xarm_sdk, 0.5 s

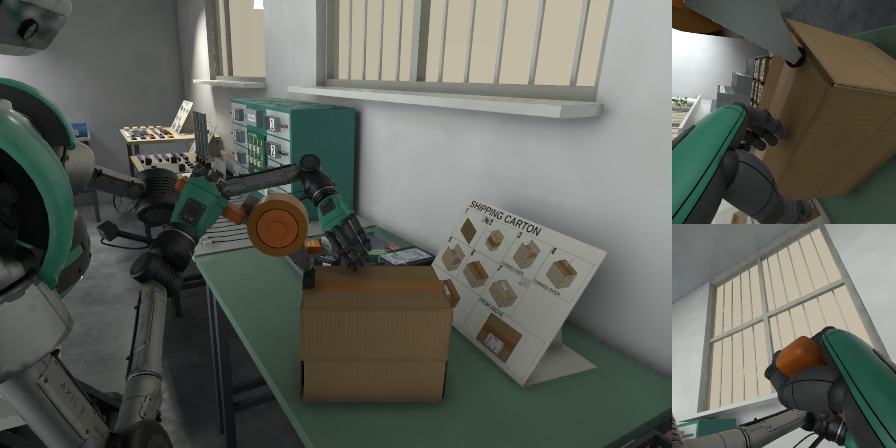R 325 225 379, 48 87 6, 40 -28 88, 0, tips 38 68 101, 20 37 78, 6 34 78, -8 28 75, -19 29 76. L 598 129 207, 48 -34 -81, 49 87 -7, 72, tips 15 -3 124, 21 -89 125, 4 -90 125, -13 -91 122, -28 -92 108. Base. Camera 138 -634 574, 45 83 -31, 88 -47 1
right.set_servo_cartesian([325.0, 225.0, 378.6, 86.0, -28.7, 153.1])
right.set_gripper_position(0)
right.move_thumb(37.8, 68.2, 100.6)
right.move_index(19.8, 36.8, 77.8)
right.move_middle(5.8, 34.5, 77.5)
right.move_ring(-7.7, 27.5, 74.8)
right.move_little(-18.7, 29.4, 76.1)
left.set_servo_cartesian([597.9, 129.1, 207.4, -175.0, 35.5, 153.4])
left.set_gripper_position(634)
left.move_thumb(15.1, -2.9, 124.0)
left.move_index(20.9, -89.1, 125.4)
left.move_middle(3.7, -89.9, 125.2)
left.move_ring(-12.7, -90.7, 121.5)
left.move_little(-27.6, -92.1, 108.2)
base.move(0.0, 0.0, 0.0)

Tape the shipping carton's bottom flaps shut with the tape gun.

right.set_servo_cartesian([307.8, 236.6, 368.6, 85.7, -29.3, 153.2])
right.move_thumb(35.3, 87.6, 82.4)
right.move_index(19.6, 34.3, 70.9)
right.move_middle(5.8, 33.7, 70.3)
right.move_ring(-8.2, 28.2, 69.7)
right.move_little(-16.0, 27.8, 68.9)
left.set_servo_cartesian([600.1, 131.2, 193.3, -177.5, 34.8, 152.2])
left.set_gripper_position(599)
left.move_thumb(15.3, -2.7, 124.0)
left.move_index(25.9, -81.0, 125.8)
left.move_middle(3.7, -90.1, 125.3)
left.move_ring(-12.6, -90.5, 121.5)
left.move_little(-27.5, -92.1, 108.3)
base.move(-0.2, -0.2, 0.0)
